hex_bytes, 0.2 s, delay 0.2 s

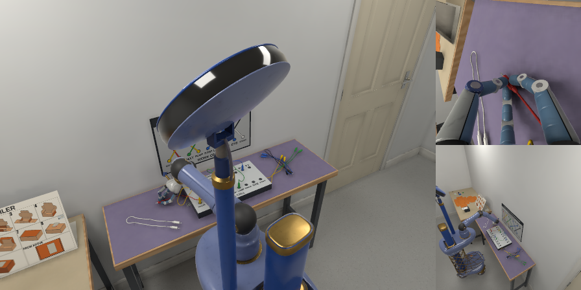R -381 1135 1126, -68 68 -27, 63 73 25, 7, tips 0 -9 144, 11 4 146, -13 5 146. Base. Camera 1157, -3 57 82, 100 6 0

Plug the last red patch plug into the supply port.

7FE6F9710800800800FFF800800800800800800800800800800800800
